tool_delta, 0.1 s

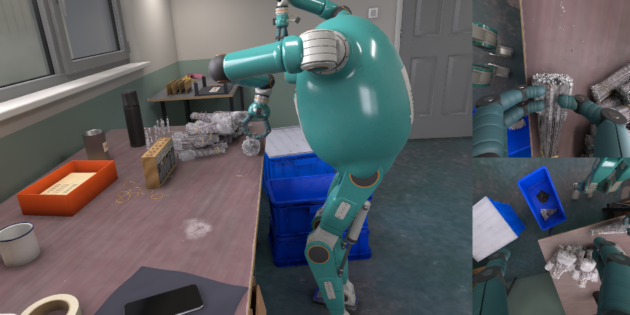R 215 132 1802, 0 100 0, -34 0 -94, 126, tips 0 -75 146, 12 74 147, -12 74 147. L 34 454 1431, -28 95 -15, -95 -25 18, 17, tips 0 18 127, 12 -17 131, -12 -17 131. Base. Camera 1273, -3 35 94, 100 8 0

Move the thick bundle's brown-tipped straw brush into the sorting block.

R500500500 L501499504501500500501t500499504i500500500m500502500 B500500500
